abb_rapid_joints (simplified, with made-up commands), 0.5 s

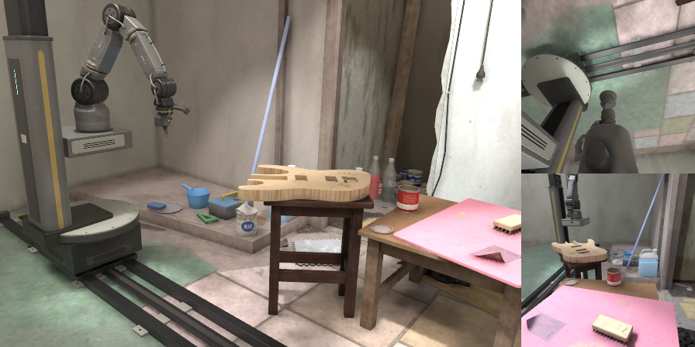R joints 60 23 -17 122 11 37 -85, 159 -382 631, 0 0 -100, 0 -100 0, 40. Torso joints 209. Base. Camera -834 -1737 962, 73 63 -27, 66 -75 2
MoveAbsJ [60.3,23.4,-17.0,121.6,11.3,36.5,-85.1], v10, fine, tool0;
g_MoveTo 40.0;
Set_torso [209.2];
Set_base [0.0,0.0,0.0];

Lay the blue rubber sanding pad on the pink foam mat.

MoveAbsJ [60.4,22.6,-16.9,121.5,10.6,37.2,-84.6], v150, fine, tool0;
Set_torso [157.3];
Set_base [0.0,-0.1,0.0];
